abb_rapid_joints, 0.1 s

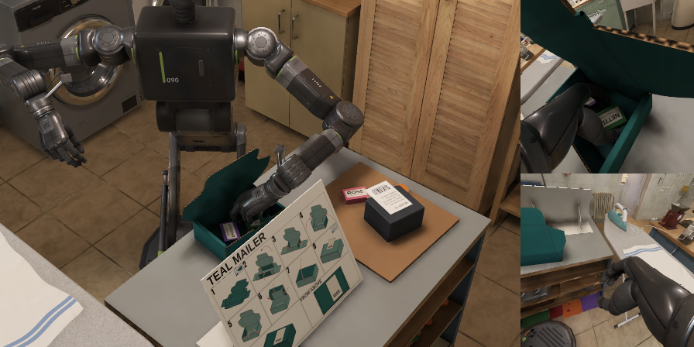R joints 60 81 -44 122 97 -60 37, 399 -250 1073, -10 46 -88, 98 21 0, 30, tips 15 24 124, 23 70 126, 6 69 125, -10 40 66, -21 39 59. L joints 48 50 -45 94 97 -80 -42, 428 210 888, -19 -4 -98, -22 97 0, 54, tips 15 -12 125, 23 -81 125, 6 -83 125, -10 -41 66, -22 -39 59. Torso joints 303. Base. Camera 1835 308 2279, -75 -4 -66, -4 100 -1
T_ROB_R: MoveAbsJ [59.8,81.2,-43.8,122.3,97.5,-59.8,36.7], vmax, fine, tool0;
T_ROB_R: g_MoveTo 30.0;
T_ROB_R: Set_thumb [15.1,24.3,124.2];
T_ROB_R: Set_index [23.5,69.5,125.6];
T_ROB_R: Set_middle [6.4,69.0,125.1];
T_ROB_R: Set_ring [-10.1,40.4,65.9];
T_ROB_R: Set_little [-21.0,39.4,59.4];
T_ROB_L: MoveAbsJ [47.8,49.7,-45.3,94.0,96.5,-79.6,-42.5], vmax, fine, tool0;
T_ROB_L: g_MoveTo 54.4;
T_ROB_L: Set_thumb [14.9,-12.3,124.6];
T_ROB_L: Set_index [23.5,-80.9,125.4];
T_ROB_L: Set_middle [6.5,-82.5,125.3];
T_ROB_L: Set_ring [-9.8,-40.6,65.8];
T_ROB_L: Set_little [-21.6,-39.3,59.3];
Set_torso [303.4];
Set_base [0.0,0.0,0.0];

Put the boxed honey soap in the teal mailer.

T_ROB_R: g_MoveTo 29.8;
T_ROB_R: Set_thumb [15.2,24.0,124.3];
T_ROB_R: Set_index [23.4,69.0,125.1];
T_ROB_R: Set_middle [6.4,69.1,125.2];
T_ROB_R: Set_little [-20.6,39.4,59.5];
T_ROB_L: MoveAbsJ [48.4,49.6,-45.3,93.9,96.9,-80.3,-42.1], vmax, fine, tool0;
T_ROB_L: g_MoveTo 57.1;
T_ROB_L: Set_thumb [14.9,-9.4,124.6];
T_ROB_L: Set_index [23.5,-84.0,125.4];
T_ROB_L: Set_middle [6.5,-84.4,125.5];
T_ROB_L: Set_ring [-9.9,-40.6,66.0];
T_ROB_L: Set_little [-21.5,-39.3,59.6];
Set_base [0.0,-0.2,0.0];
